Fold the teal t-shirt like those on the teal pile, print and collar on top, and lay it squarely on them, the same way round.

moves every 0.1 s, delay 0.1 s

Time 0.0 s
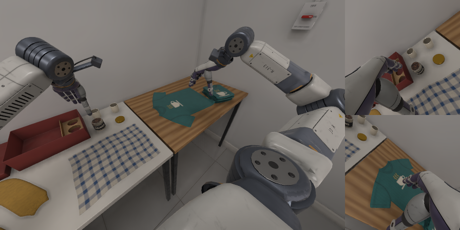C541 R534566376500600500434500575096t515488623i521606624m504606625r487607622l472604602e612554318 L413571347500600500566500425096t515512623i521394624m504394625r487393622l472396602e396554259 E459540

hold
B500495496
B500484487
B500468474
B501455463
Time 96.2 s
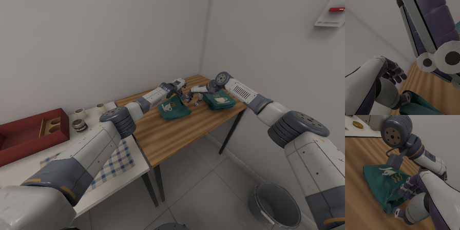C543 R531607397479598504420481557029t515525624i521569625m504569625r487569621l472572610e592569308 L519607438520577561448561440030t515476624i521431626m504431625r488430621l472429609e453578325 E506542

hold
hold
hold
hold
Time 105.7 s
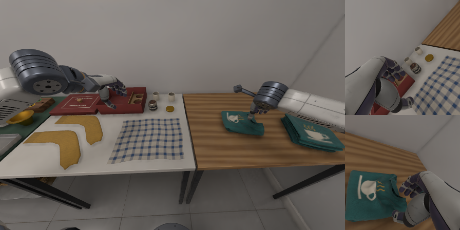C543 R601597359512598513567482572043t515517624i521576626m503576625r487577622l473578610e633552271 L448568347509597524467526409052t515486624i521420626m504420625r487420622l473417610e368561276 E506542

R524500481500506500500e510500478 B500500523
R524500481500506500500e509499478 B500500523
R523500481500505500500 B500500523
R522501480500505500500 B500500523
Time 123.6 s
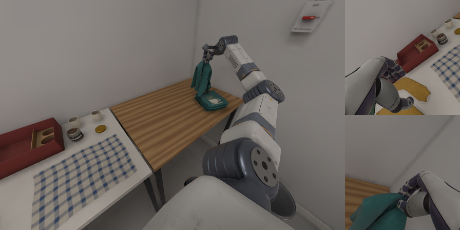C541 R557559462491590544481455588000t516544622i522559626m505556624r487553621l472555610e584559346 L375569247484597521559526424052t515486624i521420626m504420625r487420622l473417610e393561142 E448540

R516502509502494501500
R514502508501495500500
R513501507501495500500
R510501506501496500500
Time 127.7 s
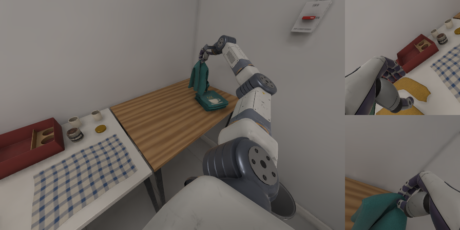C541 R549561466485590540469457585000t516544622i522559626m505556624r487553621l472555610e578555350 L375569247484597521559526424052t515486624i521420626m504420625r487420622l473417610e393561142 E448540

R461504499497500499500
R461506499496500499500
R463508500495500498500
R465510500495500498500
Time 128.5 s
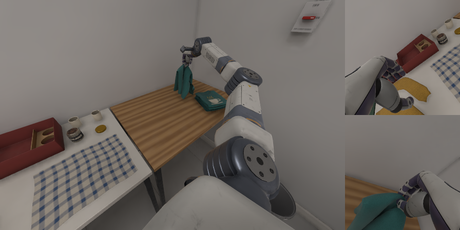C541 R522568465489595530468468589000t516544622i522559626m505556624r487553621l472555610e568551356 L375569247484597521559526424052t515486624i521420626m504420625r487420622l473417610e393561142 E448540

R483519500497500499500
R487516501497500499500e492497502
R491513501
R495507500499500500500
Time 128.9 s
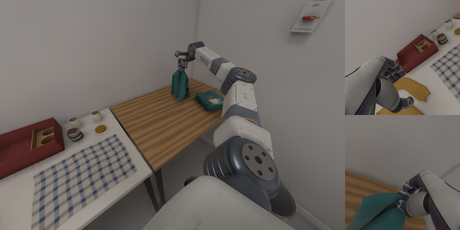C541 R515575465490596527467472590000t516544622i522559626m505556624r487553621l472555610e564551358 L375569247484597521559526424052t515486624i521420626m504420625r487420622l473417610e393561142 E448540

hold
hold
R500499500
hold
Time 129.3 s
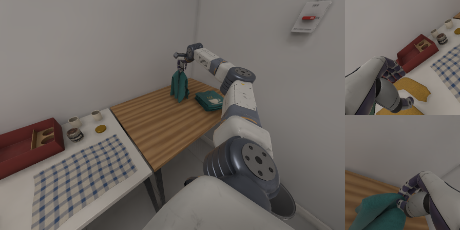C541 R515577465490596526467472590000t516544622i522559626m505556624r487553621l472555610e563551358 L375569247484597521559526424052t515486624i521420626m504420625r487420622l473417610e393561142 E448540

hold
hold
hold
hold
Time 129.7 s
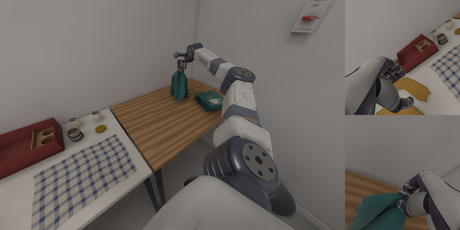C541 R515576465490596526467472590000t516544622i522559626m505556624r487553621l472555610e563551358 L375569247484597521559526424052t515486624i521420626m504420625r487420622l473417610e393561142 E448540

hold
hold
hold
hold
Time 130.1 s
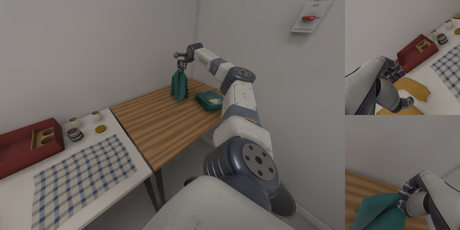C541 R515576465490596526467472590000t516544622i522559626m505556624r487553621l472555610e563551358 L375569247484597521559526424052t515486624i521420626m504420625r487420622l473417610e393561142 E448540

hold
hold
hold
hold
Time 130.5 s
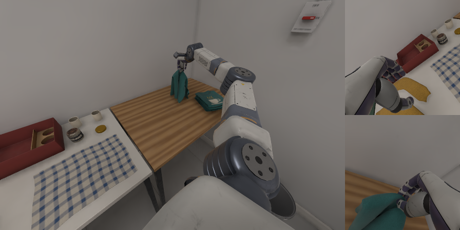C541 R515576465490596526467472590000t516544622i522559626m505556624r487553621l472555610e563551358 L375569247484597521559526424052t515486624i521420626m504420625r487420622l473417610e393561142 E448540

hold
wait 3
R496501498
R491503495499500499500
R487505492
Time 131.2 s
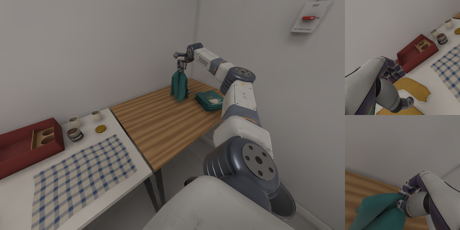C541 R514576465490596526467472590000t516544622i522559626m505556624r487553621l472555610e563551358 L375569247484597521559526424052t515486624i521420626m504420625r487420622l473417610e393561142 E448540

R485506490
R484507488499500500500
R483508486498500500500
R481508483
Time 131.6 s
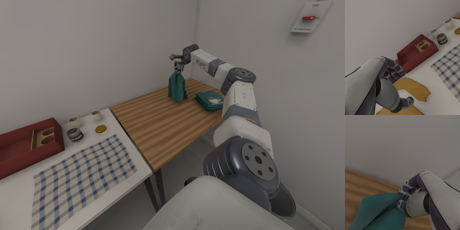C541 R509579461491596525467473591000t516544622i522559626m505556624r487553621l472555610e564552358 L375569247484597521559526424052t515486624i521420626m504420625r487420622l473417610e393561142 E448540

R479508481499500499500
R478509479499500500500
R479509478499501500500
R481509477499503500500
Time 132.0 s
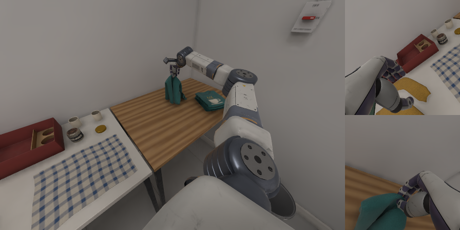C541 R501582454492597523467475591000t516544622i522559626m505556624r487553621l472555610e565553357 L375569247484597521559526424052t515486624i521420626m504420625r487420622l473417610e393561142 E448540

R482510475499505500500
R484512474500506500500
R486512473500507500500
R488512472500507500500
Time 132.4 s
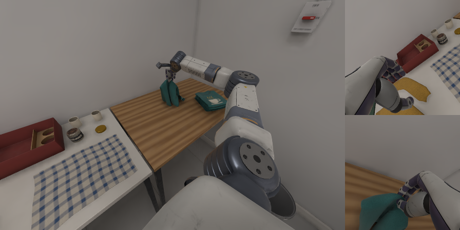C541 R494586444493597523472476593000t516544622i522559626m505556624r487553621l472555610e567554356 L375569247484597521559526424052t515486624i521420626m504420625r487420622l473417610e393561142 E448540

R490513471500508500500
R492514471500508500500
R493514470500509500500
R495515468500509500500
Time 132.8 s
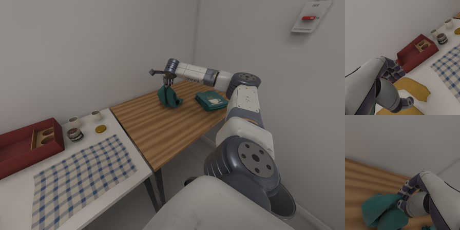C541 R490592433495597525483475595000t516544622i522559626m505556624r487553621l472555610e569555356 L375569247484597521559526424052t515486624i521420626m504420625r487420622l473417610e393561142 E448540

R496516467500510500500e499499500
R496516468500510500500e498498500
R495515468500509500500
R495516468500509499500
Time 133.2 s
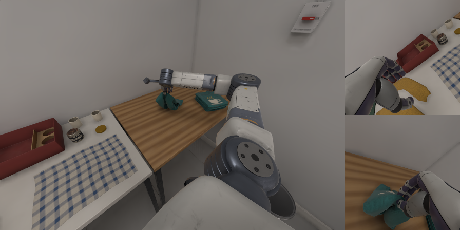C541 R488598420498597526496474596000t516544622i522559625m505556624r487553621l472555610e569555356 L375570247484597521559526424052t515486624i521420626m504420625r487420622l473417610e393561142 E448540

R495516467501509499500
R496517467501509499500
R496516467501508500500
R496516467501508500500
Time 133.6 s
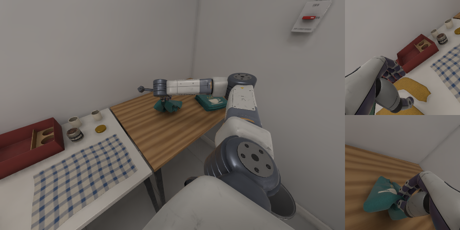C541 R486604407502596527508472596000t516544622i522559625m505556624r487553621l472555610e566555357 L375569247484597521559526424052t515486624i521420626m504420625r487420622l473417610e393561142 E448540

R496516468502508499500
R496516469502508499500
R496516469502508499500e477499507
R495515469502507499500
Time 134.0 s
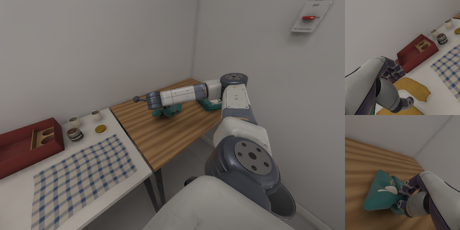C541 R485610395505595530518470594000t516544622i522558625m505556624r487553621l472555610e560556359 L375569247484597521559526424052t515486624i521420626m504420625r487420622l473417610e393561142 E448540

R494514470502507499500
R494514471502506499500
R494514472502506499500
R494513473502505499500
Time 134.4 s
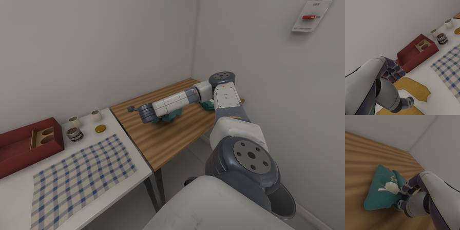C541 R483615383509594532527466590000t516544622i522558625m505557624r487553621l472555610e550557362 L375569247484597521559526424052t515486624i521420626m504420625r487420622l473417610e393561142 E448540

R493512473502505499500t502515494e466495505 Le500500500
R494511474502504499500e461482503
R494509476502503499500e460479501
R495509478501503499500i499487495m500496498r500499500l500499500e463482499
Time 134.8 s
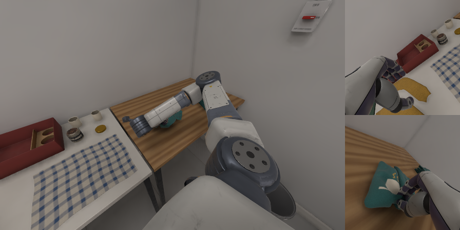C541 R481621372512593535532463587000t515544622i522559625m505557624r487553621l472555610e537556364 L375569247484597521559526424052t515486624i521420626m504420625r487420622l473417610e393562142 E448540

R495508479501503499500e465486498
R495507481501502499500e466489496
R496507483501502499500e471493496
R496506485e476494496
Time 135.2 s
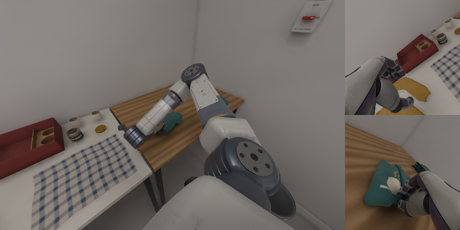C541 R479624364514592537535461585000t516544623i522559626m504557624r487552621l472554610e523550363 L375569247484597521559526424052t515486624i521420626m504420625r487420622l473417610e393562142 E448540

R497504488501501499500e479495496
R498502493
hold
hold
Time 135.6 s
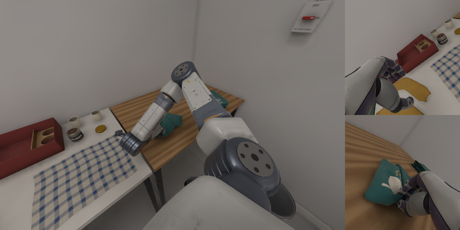C541 R478626359515591538535459584000t516544622i522559626m504557624r487552621l472554610e515548362 L375569247484597521559526424052t515486624i521420626m504420625r487420622l473417610e393562142 E448540

hold
hold
R499502500t501512495i498488496m500497499r500501500l500501500
R499504500t501502498i499495498m500501500r500505500l500505500
